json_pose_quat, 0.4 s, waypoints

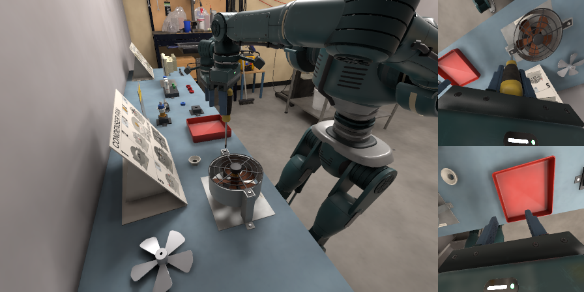R 411 -343 182, 0 0 -100, -2 -100 0, 58. L 442 -58 268, 0 -1 -100, 66 75 -1, 30. Base. Camera 637 464 508, -26 -79 -56, -95 32 0
{"right": {"position": [0.411, -0.343, 0.182], "rotation": [0.001, 1.000, -0.010, -0.001], "gripper": 0.058}, "left": {"position": [0.442, -0.058, 0.268], "rotation": [0.002, 0.352, 0.936, -0.005], "gripper": 0.030}, "base": [0.000, 0.000, 0.000]}

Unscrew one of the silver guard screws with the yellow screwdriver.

{"right": {"rotation": [0.001, 1.000, -0.010, -0.002]}, "left": {"position": [0.442, -0.058, 0.255], "rotation": [0.000, 0.353, 0.936, -0.003], "gripper": 0.000}}
